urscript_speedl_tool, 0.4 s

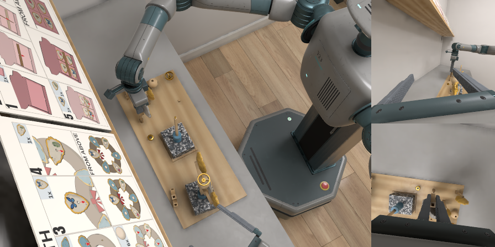R -190 1266 601, -3 100 -1, -45 0 89, 15. L 45 1116 153, -79 7 61, 58 -23 78, 128. Base. Camera 1404, -1 92 39, 100 1 0

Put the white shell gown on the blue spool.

speedl(in_tool([-0.074, -0.071, -0.205, 0.00, -0.02, -0.02]), a=5) # right
rq_move(255) # right
speedl(in_tool([0.000, 0.000, 0.000, 0.00, 0.00, 0.00]), a=5) # left
rq_move(0) # left
set_base([0.000, 0.000, 0.000])
